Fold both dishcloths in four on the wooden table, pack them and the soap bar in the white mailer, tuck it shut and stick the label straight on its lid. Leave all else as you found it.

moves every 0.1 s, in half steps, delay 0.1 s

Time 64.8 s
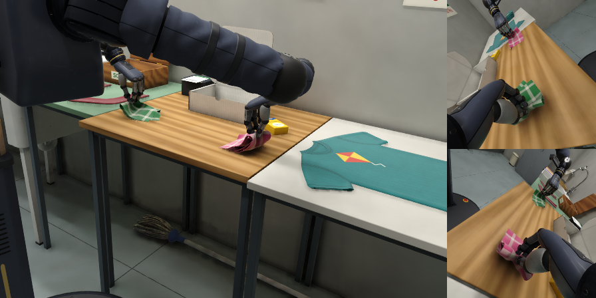C523 R527597515501600500415500553000t515542624i522555625m504555626r487549622l472551609e528539430 L422597583500600500407500537000t515458624i522446625m505448626r488452622l472450609e333521568

R472430522500506500500 L544430487498510501500
R467428526500510500500 L562428488498516501500
R463428525498516501500e509466505 L575426488500520500500
R463426525501518502500 L581426487500524500500
R464426527501518502500 L584426488500524500500
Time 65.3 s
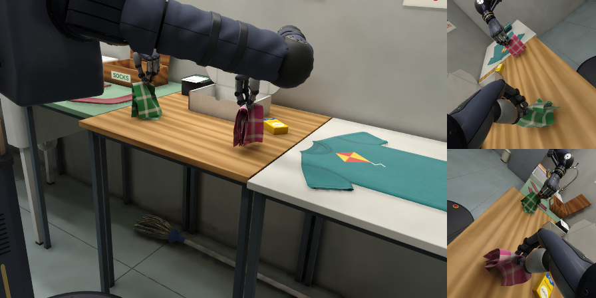C523 R519577521501600500421501561000t515542624i522555625m504555626r487549622l472551609e530532431 L438577580500600500413500549000t515458624i522446625m505448626r488453622l472450609e341520572

R462426528500516500500 L584426488500524500500e588484527
R460426529500516500500 L582426489500524500500
R460428529500518500500 L581426487500524500500
R464432527500516500500 L575432488500524500500
R476456516500510500500 L548456492
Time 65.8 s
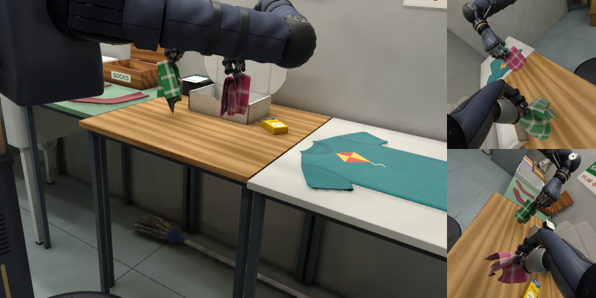C523 R508557529501600500432501573000t515542624i522555625m504555626r487549622l472551609e531523435 L460557576500600500426500567000t515458624i522446625m505449626r488453622l472450609e366517578

L516484498502504499500l501501500
L500500500
L498500501499500498500
hold
hold
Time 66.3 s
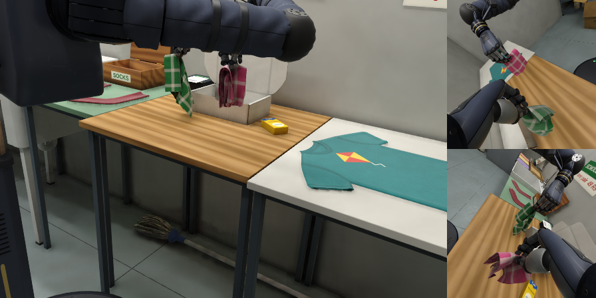C523 R506554530501600500434501575000t515542624i522555625m504555626r487549622l472551609e531520437 L464553576500600500429500570000t515458624i522446625m505449626r488453622l473451609e373515579

R502500499
hold
hold
hold
hold
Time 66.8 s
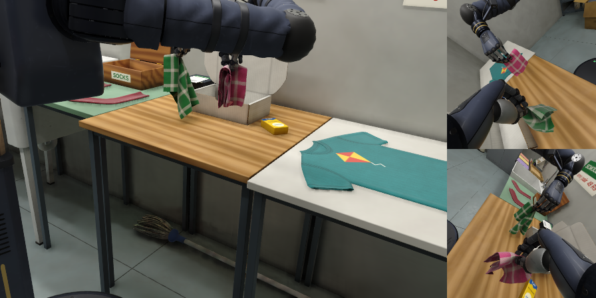C523 R507554530501600500434501575000t515542624i522555625m504555626r487549622l472551609e531520437 L464554576500600500429500570000t515458624i522446625m505449626r488453622l473451609e373515579

B502500502
B510500508
B523500517
L504504505 B537501527
L506508509 B548501534
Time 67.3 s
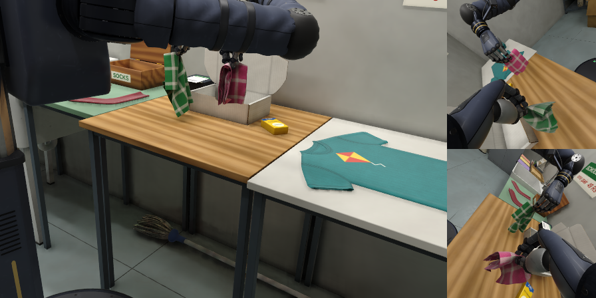C523 R508553537501600500432500573000t515542624i522555625m504555626r487549622l472551609e534520443 L464553581500600500426500568000t515458624i522446625m505449626r488453622l473451609e373515581

R504506509 L503506507 B555502539
R500502504 B558502541
B558502542
B554502538
B547502534
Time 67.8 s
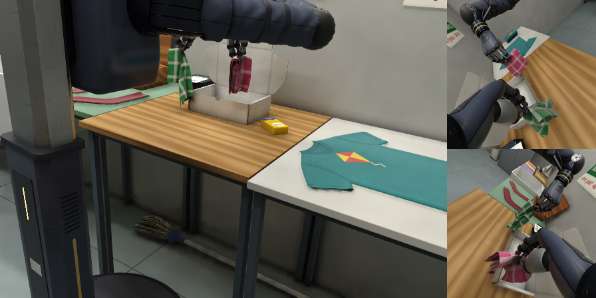C523 R513554579501600500421501561000t515542624i522555625m504555626r487549622l472551609e555520492 L463554615500600500416500555000t515458624i522446625m505449626r488453622l473451609e373515600

B537501525
B524501515
R499496492 L499496492 B510500507
hold
hold
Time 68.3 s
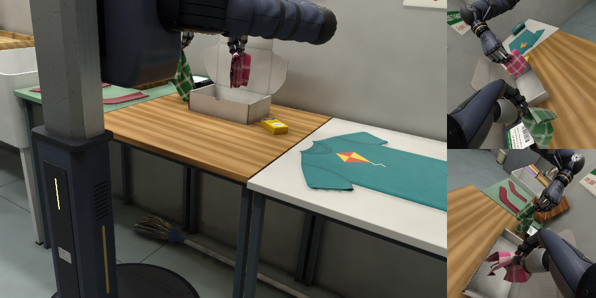C523 R514554593501600500417501556000t515542624i522555625m504555626r487549622l472551609e560520508 L461554627500600499414501550000t515457624i523446625m505449626r488453622l473451609e372515607

L499498498
hold
hold
hold
hold
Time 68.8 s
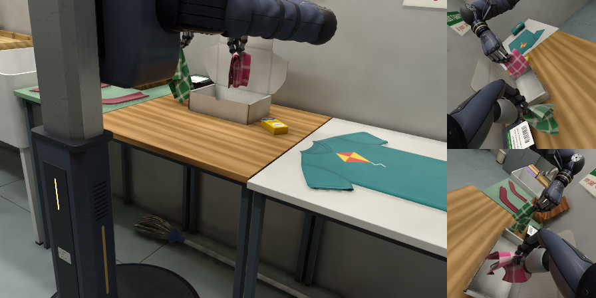C523 R514554592501600500418501557000t515542624i522555625m504555626r487549622l472551609e560521508 L461554626500600499414500550000t515457624i523446625m505449626r488453622l473451609e372515607

hold
hold
hold
hold
hold
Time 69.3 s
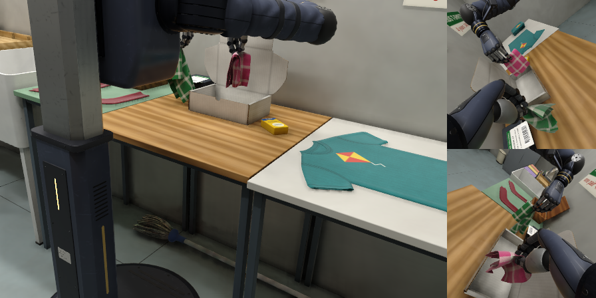C523 R514554592501600500418501557000t515542624i522555625m504555626r487549622l472551609e560521508 L461554626500600500414500550000t515457624i523446625m505449626r488453622l473451609e372515607

hold
hold
hold
hold
hold
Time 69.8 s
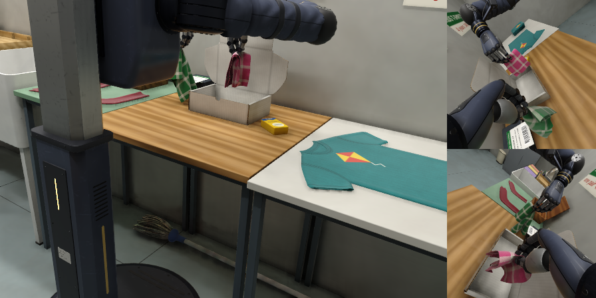C523 R514554592501600500418501557000t515542624i522555625m504555626r487549622l472551609e560521508 L461554626500600500414500550000t515457624i523446625m505449626r488453622l473451609e372515607

hold
hold
hold
hold
hold
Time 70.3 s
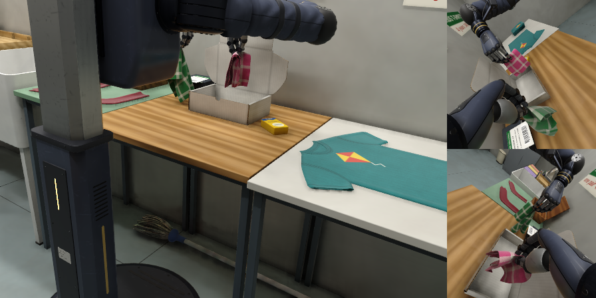C523 R514554592501600500418501557000t515542624i522555625m504555626r487549622l472551609e560521508 L461554626500600500414500550000t515457624i523446625m505449626r488453622l473451609e372515607

hold
hold
hold
hold
hold
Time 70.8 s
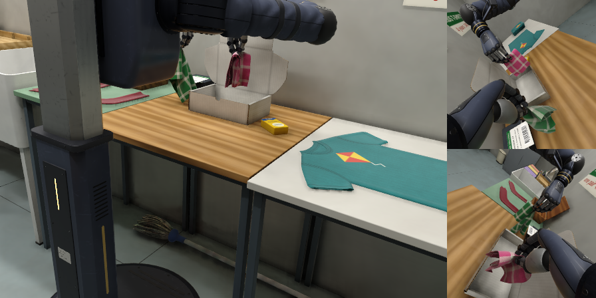C523 R514554592501600500418501557000t515542624i522555625m504555626r487549622l472551609e560521508 L461554626500600500414500550000t515457624i523446625m505449626r488453622l473451609e372515607

hold
hold
hold
hold
hold
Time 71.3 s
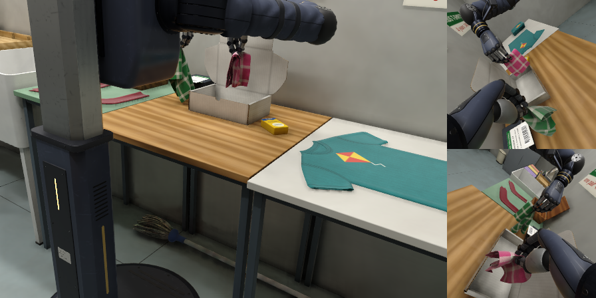C523 R514554592501600500418501557000t515542624i522555625m504555626r487549622l472551609e560521508 L461554626500600500414500550000t515457624i523446625m505449626r488453622l473451609e372515607

hold
hold
hold
hold
hold
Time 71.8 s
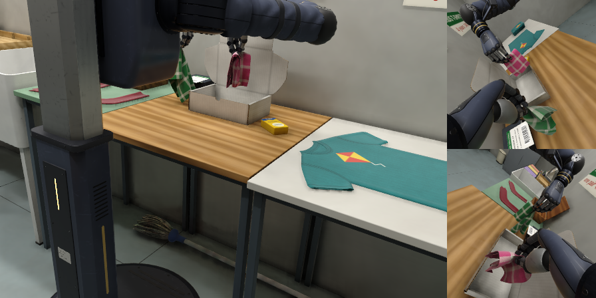C523 R514554592501600500418501557000t515542624i522555625m504555626r487549622l472551609e560521508 L461554626500600500414500550000t515457624i523446625m505449626r488453622l473451609e372515607

hold
hold
hold
hold
hold
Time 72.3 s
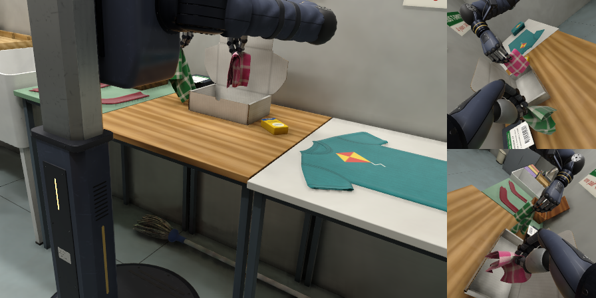C523 R514554592501600500418501557000t515542624i522555625m504555626r487549622l472551609e560521508 L461554626500600500414500550000t515457624i523446625m505449626r488453622l473451609e372515607

hold
hold
hold
hold
hold
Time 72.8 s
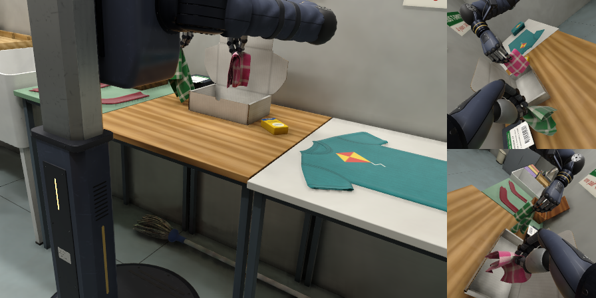C523 R514554592501600500418501557000t515542624i522555625m504555626r487549622l472551609e560521508 L461554626500600500414500550000t515457624i523446625m505449626r488453622l473451609e372515607

hold
hold
hold
hold
hold
R473504536
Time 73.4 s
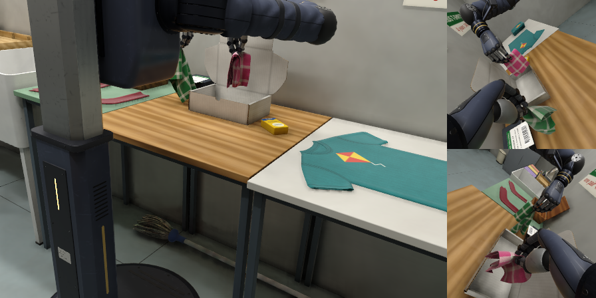C523 R514554592501600500418501557000t515542624i522555625m504555626r487549622l472551609e560521508 L461554626500600500414500550000t515457624i523446625m505449626r488453622l473451609e372515607

R447508573500502500500
R435512586
R440518582500502500500
R458534557
R478552530503500501500e473520524
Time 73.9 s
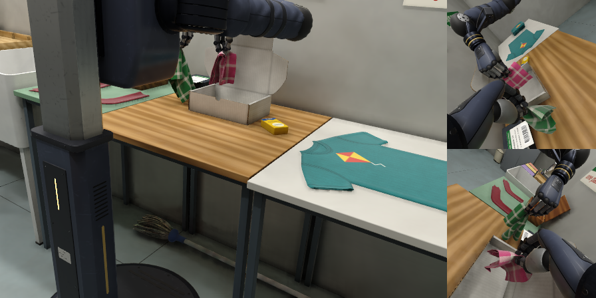C523 R500557610500600499418501557000t515542624i522555625m504555626r487549622l472551609e548521523 L461554626500600500414500550000t515457624i523446625m505449626r488453622l473451609e372515607

R494568511e489530504
R503578501e497540493
R510578494e504536488
R517570489e508534482
R527558481
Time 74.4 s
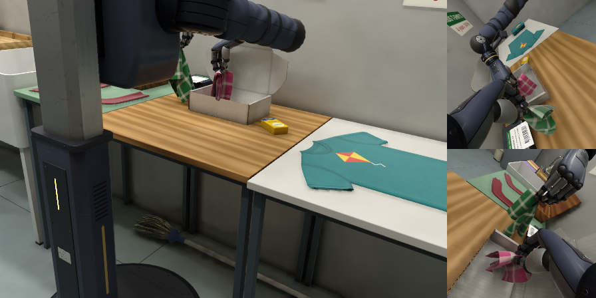C523 R500576612500600500418500557000t515542624i522555625m504555626r487549622l472551609e545529525 L461554626500600500414500550000t515457624i523446625m505449626r488453622l473451609e372516607

R535550475
R541546473
R541546473
R540546476
R540546476
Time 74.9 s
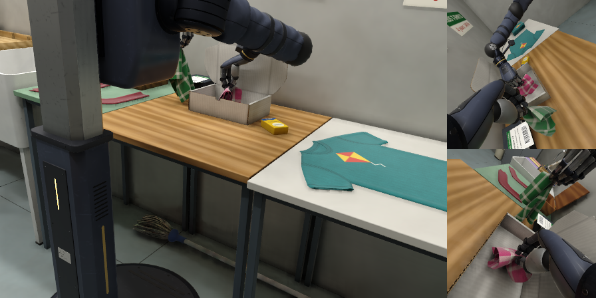C523 R510590605500600500418500557000t515542624i522555625m504555626r487549622l472551609e549537518 L461554626500600500414500550000t515457624i523446625m505449626r488453622l473451609e372515607

R539546474
R539546474
R541546473
R537542475
R522526485e507504486
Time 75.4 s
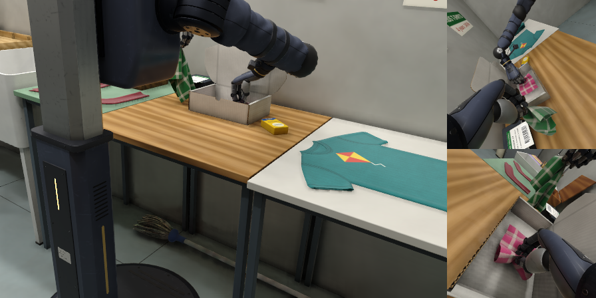C523 R521602598500600500418500557000t515542624i522555625m504555626r487549622l472551609e552543510 L461554626500600500414500550000t515457624i523446625m505449626r488453622l473451609e372515607

R507510495
hold
hold
Rt503529485i498487494m500491495r500502500l500501500
Rt497493499i498507500m500507499r501507500l500506500
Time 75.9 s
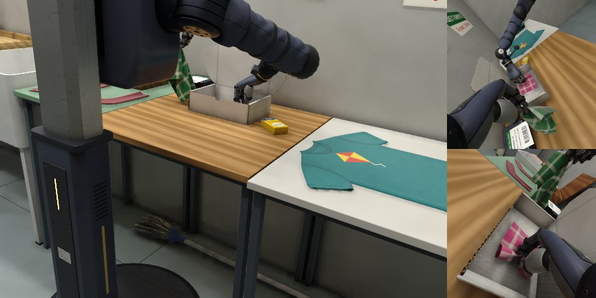C523 R523605597500600500418500557000t515542624i522555625m504555626r487549622l472551609e553544509 L461554626500600500414500550000t515457624i523446625m505449626r488453622l473451609e372516607

Rt497486500
Rt497484501i498507500m501505500r502507500l500506500
Rt497480501i499509501r501507499l500508500
Rt498486500i500510501r500507500
Ri500510501r500508500
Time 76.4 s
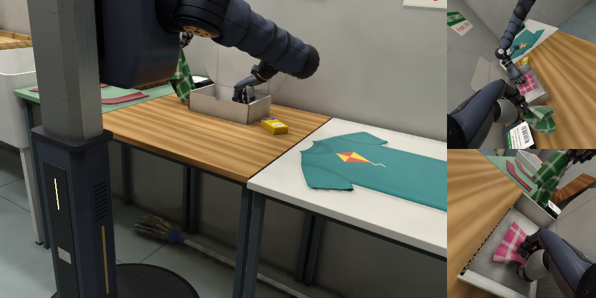C523 R523605597500600500418500557024t511524624i520566625m504561625r489559621l472560609e553544509 L461554626500600500414500550000t515457624i523446625m505449626r488453622l473451609e372516607

Ri500510501r499509501
Ri500510500r499510501
Ri501510500r499510501
Ri501509499r500510500
Ri501507499r500510500
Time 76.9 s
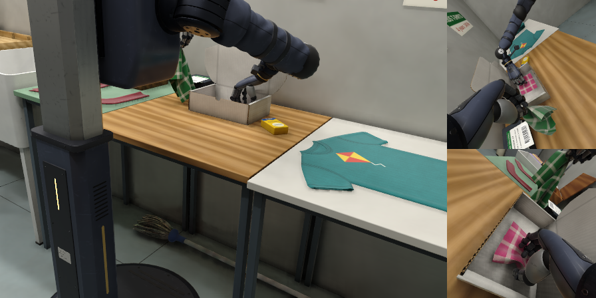C523 R523605597500600500418500557038t511518624i521581626m504561625r488573622l472563609e552544509 L461554626500600500414500550000t515457624i523446625m505449626r488453622l473451609e372516607

Ri500504499r500509499
hold
R500490500t504499500i500491500m500513499r500496500l500515500
R498456501
R495422504i500492500m500514500l500513500
